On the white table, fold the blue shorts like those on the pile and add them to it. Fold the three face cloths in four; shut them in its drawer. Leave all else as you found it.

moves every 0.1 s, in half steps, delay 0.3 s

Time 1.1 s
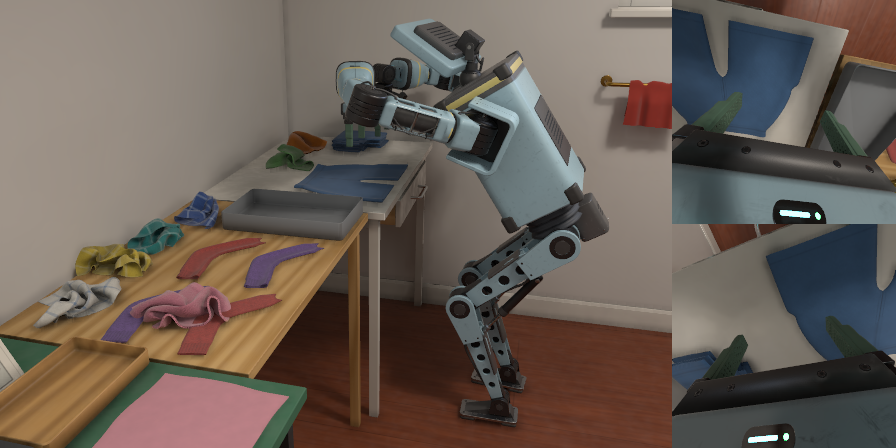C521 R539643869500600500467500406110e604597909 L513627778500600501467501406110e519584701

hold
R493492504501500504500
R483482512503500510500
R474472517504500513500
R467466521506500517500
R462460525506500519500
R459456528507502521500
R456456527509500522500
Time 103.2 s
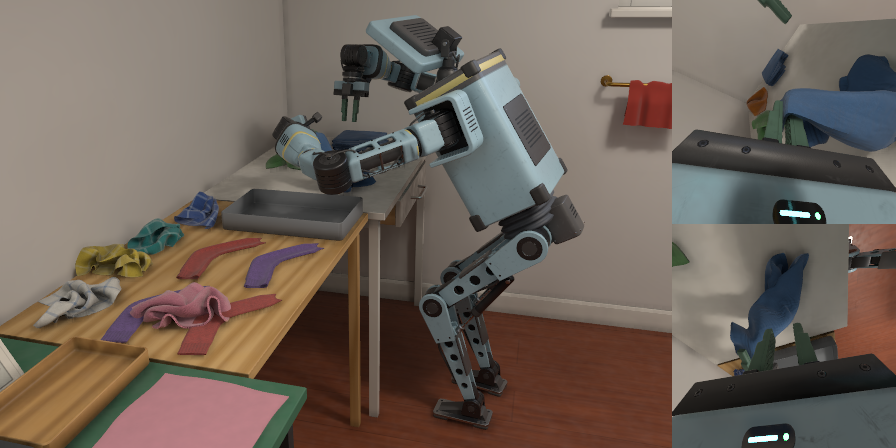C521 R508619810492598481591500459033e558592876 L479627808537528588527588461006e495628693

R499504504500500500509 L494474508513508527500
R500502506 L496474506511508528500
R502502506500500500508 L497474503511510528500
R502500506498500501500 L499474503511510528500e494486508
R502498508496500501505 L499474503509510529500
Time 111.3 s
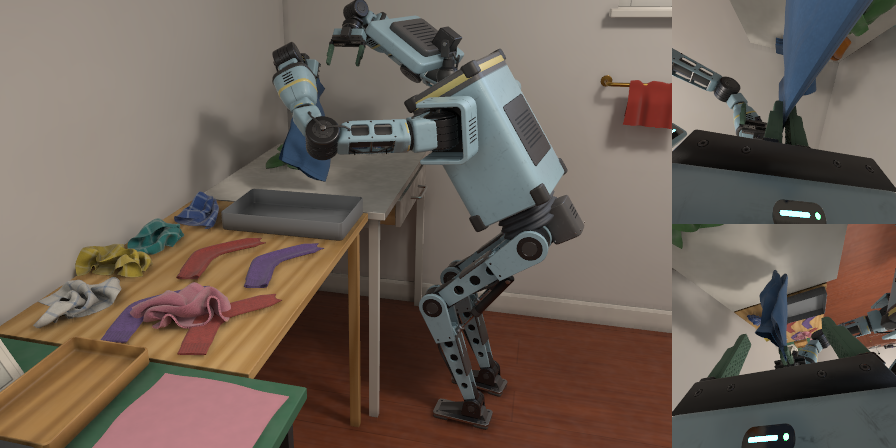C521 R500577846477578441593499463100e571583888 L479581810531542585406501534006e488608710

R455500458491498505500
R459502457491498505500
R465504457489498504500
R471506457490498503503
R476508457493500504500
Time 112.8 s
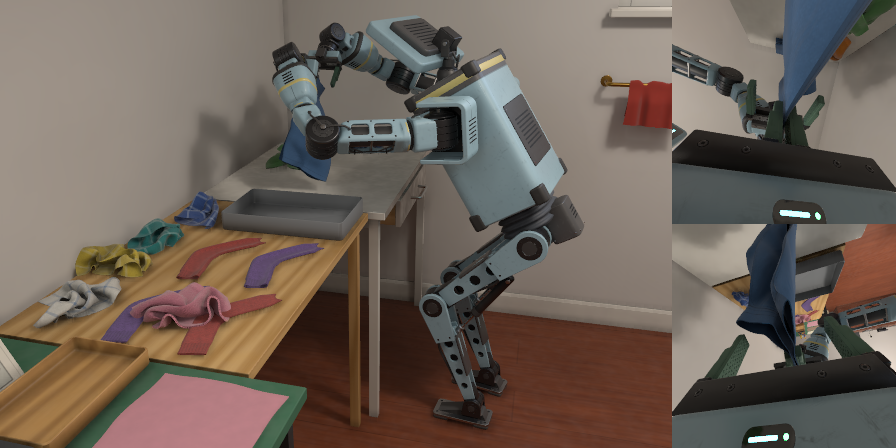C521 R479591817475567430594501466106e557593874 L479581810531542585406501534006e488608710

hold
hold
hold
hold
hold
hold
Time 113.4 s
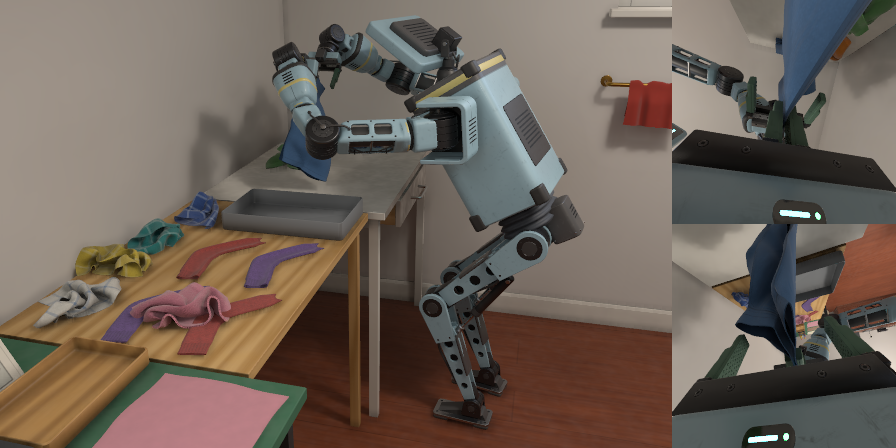C521 R479591816475567430594501466106e557593874 L479581810531542585406501534006e488608710

hold
R502500499500500500469
R504500499500500500460
R504500499499500498460
R504500499500500500460
R504500499500500500460
R504500499500500500469
hold
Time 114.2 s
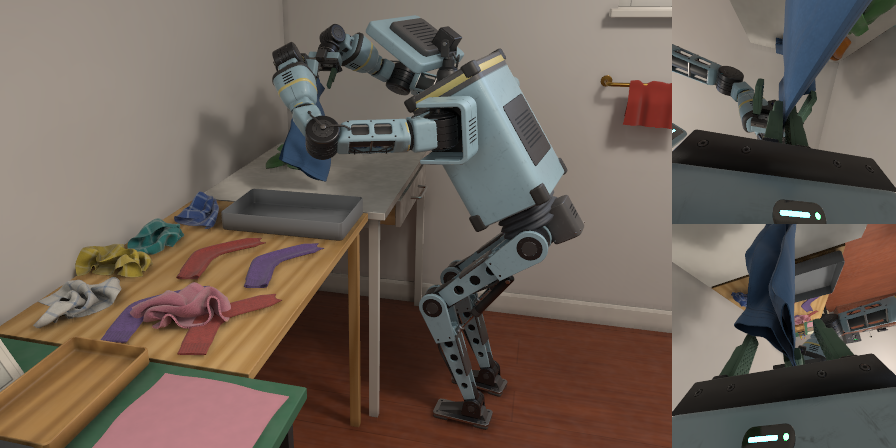C521 R480591816475567430594500466063e557593874 L479581810531542585406501534006e488608710

hold
R500500500500500500490
R500500500500500500490
R500500500500500500493
R500500500500500500492
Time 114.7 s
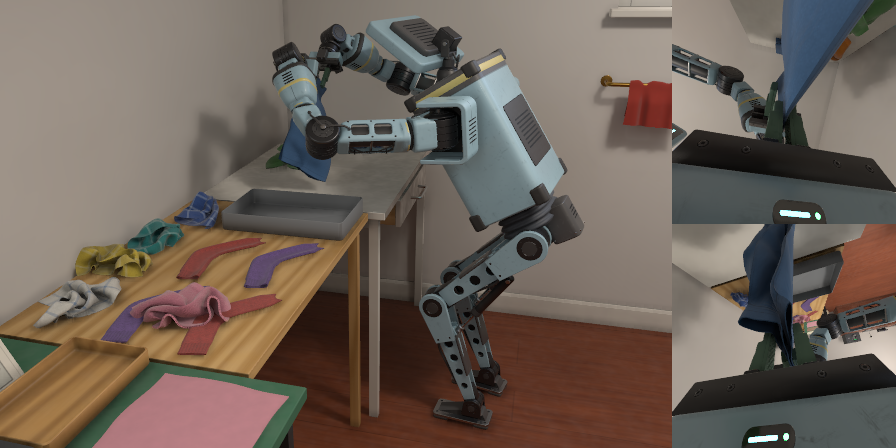C521 R481591816475567430594500466019e557594875 L479581810531542585406501534006e488608710

R500500500500500500494
hold
hold
hold
R502500499500500500490
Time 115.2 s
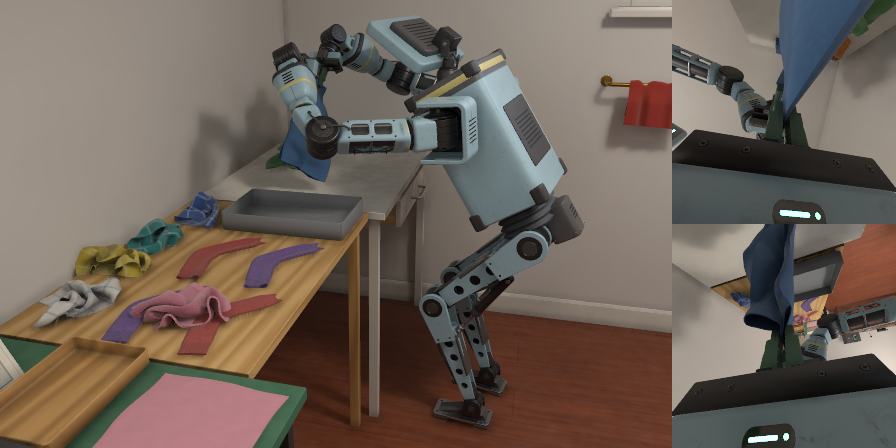C521 R481591816475567430594500466006e557594875 L479581810531542585406501534006e488608710

hold
hold
hold
hold
hold
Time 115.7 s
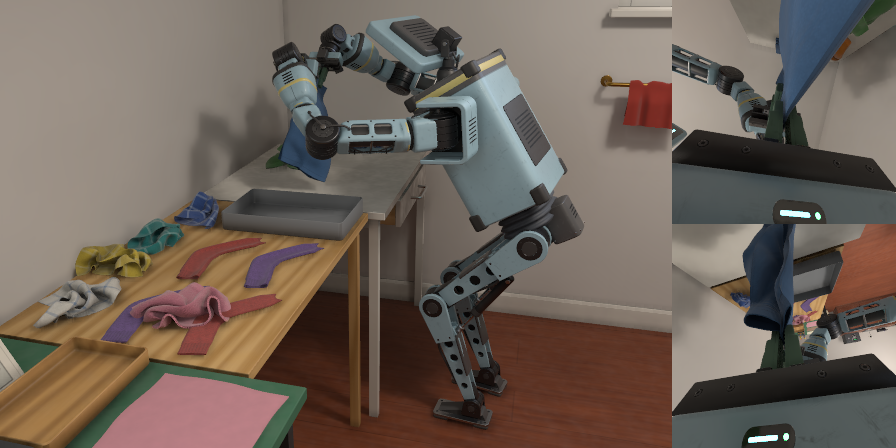C521 R481591816475567430594500466005e557594875 L479581810531542585406501534006e488608710

hold
hold
hold
L496494487501500502540
R501500502502500499500 L492490475501502502540
R502502506508502498500 L491492467501502502540
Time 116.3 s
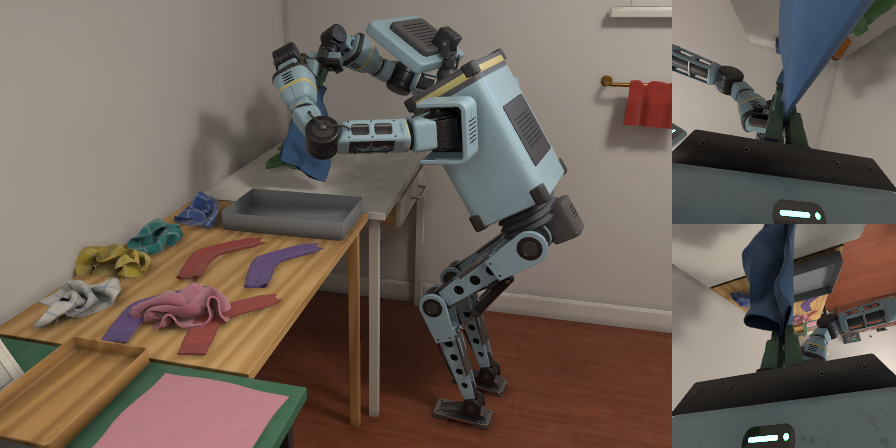C521 R481591816475567430594500466005e557594875 L479581810531542585406501534006e488608710

R505500509513502496500 L491500467500500500529
R511500520516502493500 L491504465
R516500529518502492500 L493506465500500500503
R519498538521502493500 L493508465
R522498543521502493500 L493510465
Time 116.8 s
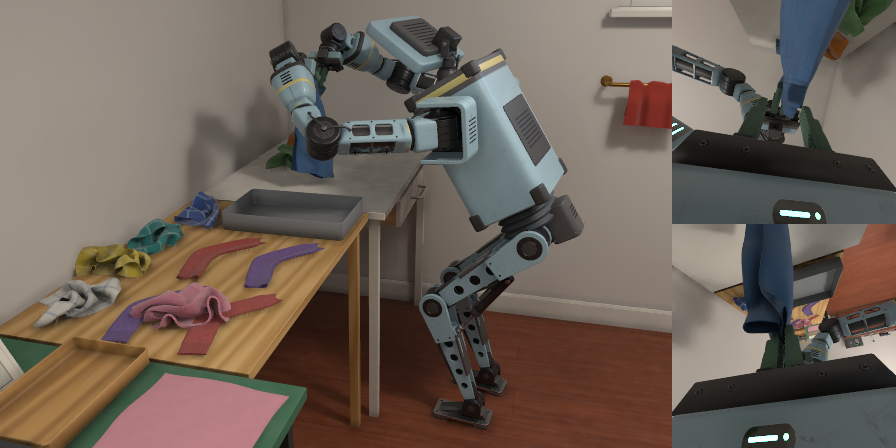C521 R482591818476572435594500466005e557590874 L477580802531542585406500534053e489608705

R526498546520502491500 L493512466
R526498546522502491500 L496512470498500501505e507502470
R522498543523504493500 L498514475
R521500537520506491500 L500514481
R516500530514514491500e514484510 L503518489
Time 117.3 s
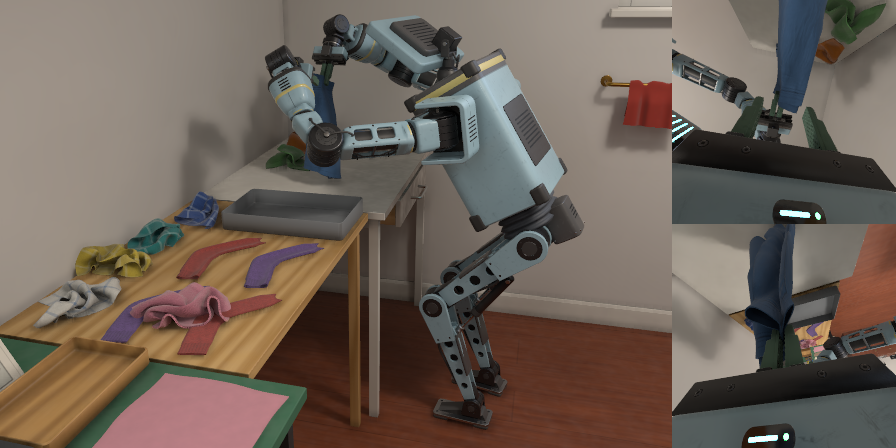C521 R488591829481585451593499464005e560584876 L475582793531542585406499534061e491611697

R511500526508522493500e515484514 L504518492498500501505
R512500523507526496500 L504520494496498501500
R511502522507526496500 L504524494
R511500520506526494500 L504524494498500501500
R511502520506528494500 L504526494496500501505
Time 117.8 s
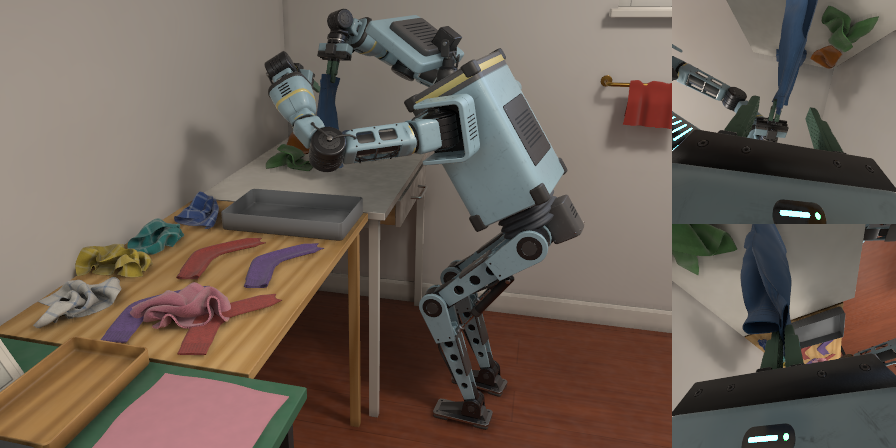C521 R492591838483592466588499452005e564580879 L475587789530543585406499534066e492613693

R511502520506528494500 L506528494496498501500
R511500520506528494500 L506530494496498501503
R510500518506528494500 L506530494
R510502518506528494500e513482506 L504530494496500501503
R510502518506530494500e512480505 L505530496496498501500
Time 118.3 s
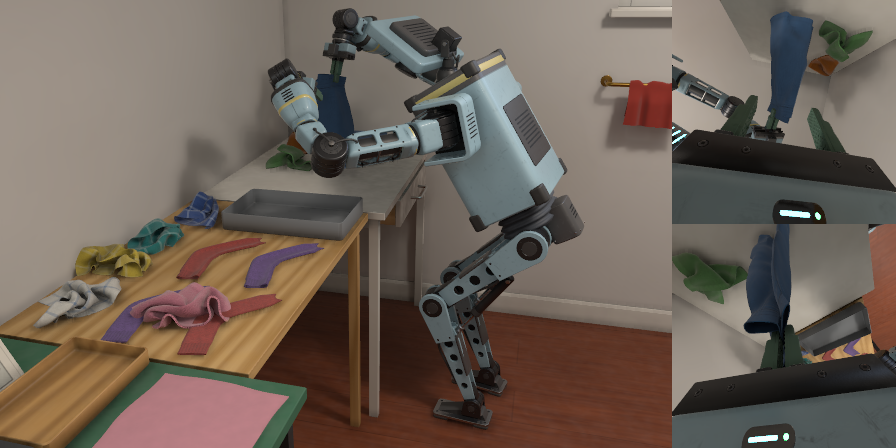C521 R495592844480595477572498431005e567579882 L477594787528546584405499532074e494616689

R510500518506530494500e509484501 L507526496496498501503
R511500520506530494500e507490502 L505526496
R513498519506530494500e511482503 L503524497496500501500
R513500519504530494500e515486506 L504524499496498501500
R512500517501532497500e516492510 L504522501498498501505
